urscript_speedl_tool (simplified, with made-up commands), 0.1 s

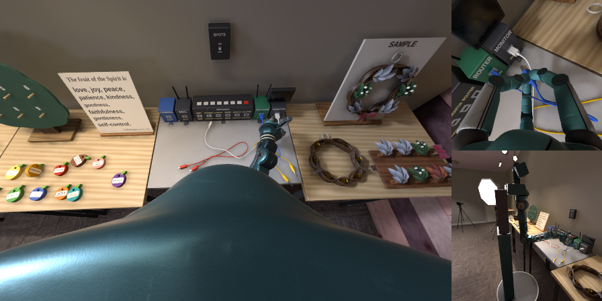R 235 620 420, 45 61 65, 22 63 -75, 2, tips 0 -3 148, 12 7 152, -11 6 151. Base. Head 1 64. Camera 717, 0 90 44, 100 0 0

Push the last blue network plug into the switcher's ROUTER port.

speedl(in_tool([-0.043, -0.043, -0.015, 0.16, 0.36, -0.63]), a=5)
rq_move(226)
set_thumb([0.000, 0.000, 0.000])
set_index([0.000, 0.000, 0.000])
set_middle([0.000, 0.000, 0.000])
set_base([0.000, 0.000, 0.00])
set_head([0.00, 0.00])
